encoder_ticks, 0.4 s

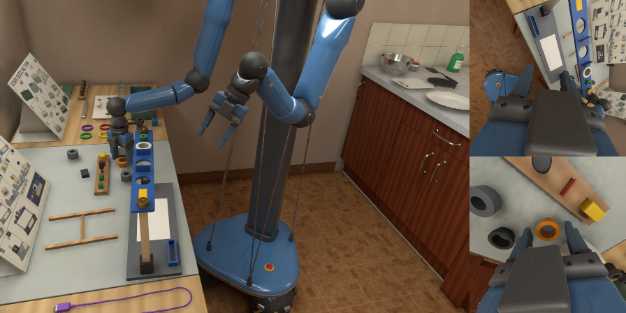R joints 33 8 76 0 -84 -35, 409 -433 32, -1 0 -100, 3 -100 0, 66. L joints -17 13 122 9 -107 36, 516 43 338, 38 -28 -88, 17 -92 37, 57. Torso joints 820. Base. Camera 1264 504 813, -76 -39 -52, -50 86 8
2428,2136,2907,2047,1095,1650,66,1850,2192,3435,2154,827,2462,57,820,0,0,2048

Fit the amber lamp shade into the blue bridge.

2429,2136,2901,2047,1101,1649,26,1850,2192,3434,2154,827,2462,57,820,0,0,2048
